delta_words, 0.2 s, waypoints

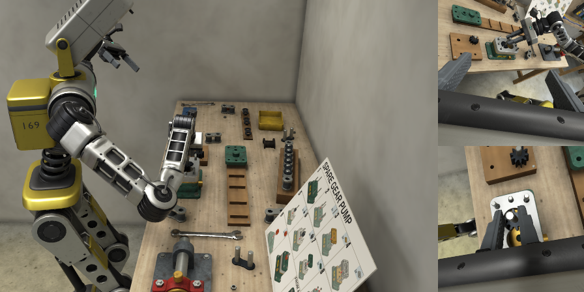R -94 708 1285, 0 79 62, 100 1 -1, 21. L -327 477 1509, 69 47 -54, -40 -37 -84, 110. Base. Camera 826, 1 47 88, 100 -2 0

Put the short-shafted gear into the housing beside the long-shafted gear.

R left 1 up 11 near 4 tipaway 0 B500500500
